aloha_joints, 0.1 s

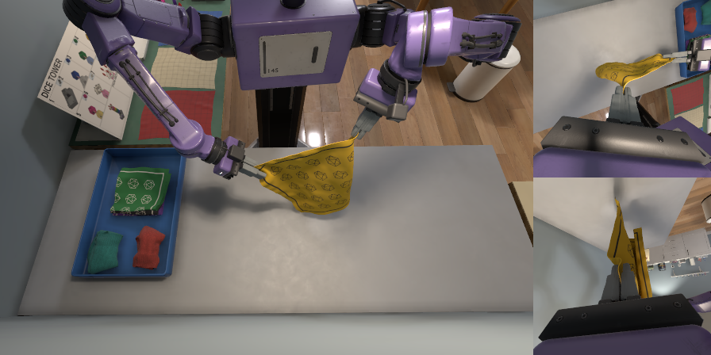R joints 158 45 9 127 32 -31 -99, 450 -126 1067, 23 79 -56, -96 28 -1, 6. L joints 117 39 100 97 75 120 -7, 459 90 1251, 12 -24 -96, -53 -84 15, 2. Torso joints 779. Base. Camera 783 -132 1757, -42 3 -91, 9 100 -1
[2.046, 0.679, 1.742, 1.693, 1.310, 2.095, -0.117, 0.02, 2.762, 0.786, 0.156, 2.217, 0.554, -0.548, -1.721, 0.07, 0.779, 0.000, 0.000, 0.000]

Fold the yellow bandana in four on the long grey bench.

[2.018, 0.725, 1.760, 1.733, 1.356, 2.059, -0.289, 0.00, 2.892, 0.623, 0.092, 2.200, 0.530, -0.714, -1.565, 0.05, 0.779, 0.000, 0.000, 0.000]
